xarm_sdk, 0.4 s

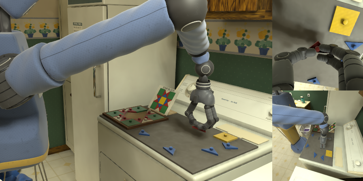R 804 -180 59, 0 0 -100, 41 -91 0, 4, tips 0 -15 159, 15 13 161, -15 9 159. Base. Camera 153 -1168 523, 33 91 -25, 94 -33 1
arm.set_servo_cartesian([803.9, -179.9, 59.4, -179.9, -0.2, 24.1])
arm.set_gripper_position(21)
arm.move_thumb(0.0, -15.4, 158.7)
arm.move_index(15.2, 12.9, 160.8)
arm.move_middle(-15.2, 8.7, 159.1)
base.move(0.0, 0.0, 0.0)

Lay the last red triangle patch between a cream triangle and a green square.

arm.set_servo_cartesian([773.7, -87.1, 63.3, -180.3, 0.0, 1.2])
arm.set_gripper_position(0)
arm.move_thumb(0.0, -12.7, 157.5)
arm.move_index(15.2, 9.1, 159.3)
arm.move_middle(-15.2, 9.4, 159.1)
